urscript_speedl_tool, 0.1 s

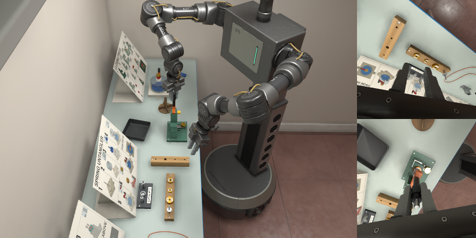R -19 1155 1319, 1 100 0, 79 -1 61, 18. L 69 1191 992, -32 94 -11, 34 0 -94, 30. Base. Camera 1404, 0 71 71, 100 -1 0

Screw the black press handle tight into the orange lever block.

speedl(in_tool([-0.004, -0.012, -0.001, -0.01, 0.00, 1.07]), a=5) # right
rq_move(255) # right
speedl(in_tool([0.000, 0.000, 0.000, 0.00, 0.00, 0.00]), a=5) # left
rq_move(187) # left
set_base([0.000, 0.000, 0.00])
